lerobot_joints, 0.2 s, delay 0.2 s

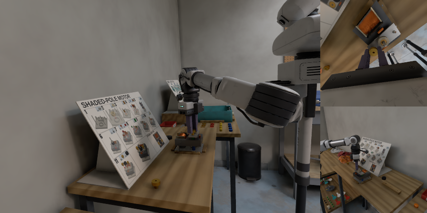R joints -75 98 68 127 70 102 155, 588 64 98, 0 0 -100, -51 -86 0, 22. Torso joints 549. Base. Camera 470 806 304, 32 -94 -13, -95 -31 -7
{"j1.pos": -75.2, "j2.pos": 98.4, "j3.pos": 68.1, "j4.pos": 126.9, "j5.pos": 69.6, "j6.pos": 101.8, "j7.pos": 154.8, "grip.pos": 20, "t1.pos": 548.9, "forward.pos": 0.0, "left.pos": 0.0, "turn_left.pos": 0.0}

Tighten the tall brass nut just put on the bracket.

{"j1.pos": -74.5, "j2.pos": 96.4, "j3.pos": 67.0, "j4.pos": 127.0, "j5.pos": 70.6, "j6.pos": 103.6, "j7.pos": 166.9, "grip.pos": 34, "t1.pos": 549.0, "forward.pos": -0.1, "left.pos": 0.1, "turn_left.pos": 0.0}
